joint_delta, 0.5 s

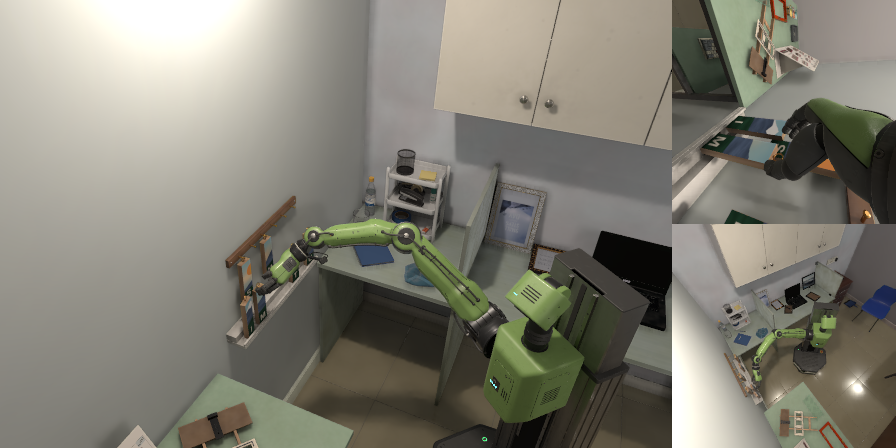R joints -30 127 58 36 61, 616 -592 933, 56 -50 -66, 65 76 -3, 54, tips 25 21 124, 20 90 126, 4 89 125, -10 38 59. Torso joints 395. Base. Camera 906 682 2050, -32 -76 -57, -92 38 1

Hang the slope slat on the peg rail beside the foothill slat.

R490483588294459501t500499500i500500500m500500500r500500500 B500500500
